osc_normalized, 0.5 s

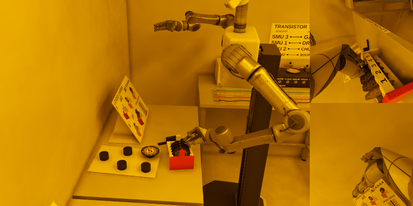R 501 -246 1420, 37 93 -7, 93 -37 4, 104, tips 9 -10 133, 25 112 135, 7 113 135, -11 113 131. L 283 324 947, 86 15 -49, -17 99 2, 0, tips 17 -41 134, 26 -56 136, 7 -55 135, -11 -46 62. Base. Camera 155 1704 1859, 19 -88 -44, -98 -20 -1

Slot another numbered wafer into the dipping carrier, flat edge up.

[0.000, 0.000, 0.000, 0.000, 0.000, 0.000, -1.00, 0.000, 0.000, 0.000, 0.000, 0.000, 0.000, 0.000, 0.000, 0.000, 0.000, 0.000, 0.000, -0.006, -0.018, 0.021, 0.000, 0.000, 0.000, 0.88, -0.007, 0.022, 0.000, 0.001, -0.022, 0.001, 0.001, -0.024, 0.002, 0.000, 0.000, 0.000, 0.000, 0.000, 0.000]
